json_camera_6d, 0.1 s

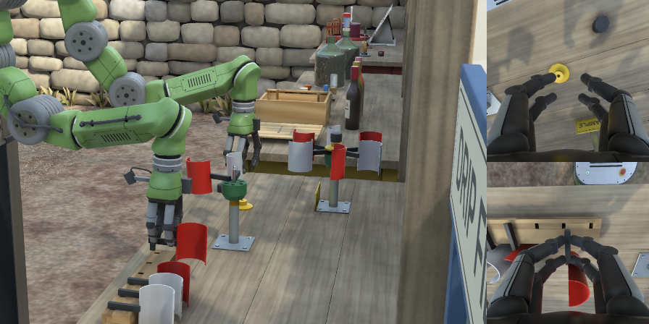R -166 159 1701, -7 97 25, 18 -23 96, 3, tips 18 -10 146, 18 10 146, -18 9 146, -18 -10 146. L -2 9 2200, -1 96 27, 49 -23 84, 37, tips 19 27 147, 18 -26 147, -18 -26 147, -18 26 146. Base. Camera 718, 1 -96 -27
{"right": {"position": [-0.166, 0.159, 1.701], "rotation": [-0.982, -0.106, 0.157, 0.178, -0.233, 0.956], "gripper": 0.003, "thumb": [0.018, -0.010, 0.146], "index": [0.018, 0.010, 0.146], "middle": [-0.018, 0.009, 0.146], "ring": [-0.018, -0.010, 0.146]}, "left": {"position": [-0.002, 0.009, 2.200], "rotation": [-0.872, -0.142, 0.468, 0.489, -0.234, 0.840], "gripper": 0.037, "thumb": [0.019, 0.027, 0.147], "index": [0.018, -0.026, 0.147], "middle": [-0.018, -0.026, 0.147], "ring": [-0.018, 0.026, 0.146]}, "base": [0.000, 0.000, 0.000]}

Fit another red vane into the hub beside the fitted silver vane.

{"right": {"position": [-0.145, 0.123, 1.720], "rotation": [-0.991, -0.086, 0.098, 0.117, -0.243, 0.963], "gripper": 0.000, "thumb": [0.018, 0.004, 0.140], "index": [0.018, -0.008, 0.138], "middle": [-0.018, -0.010, 0.137], "ring": [-0.018, 0.009, 0.136]}, "left": {"position": [-0.002, 0.009, 2.200], "rotation": [-0.872, -0.142, 0.468, 0.489, -0.233, 0.840], "gripper": 0.037, "thumb": [0.019, 0.027, 0.147], "index": [0.018, -0.026, 0.147], "middle": [-0.018, -0.027, 0.146], "ring": [-0.018, 0.026, 0.146]}, "base": [0.000, 0.000, 0.000]}
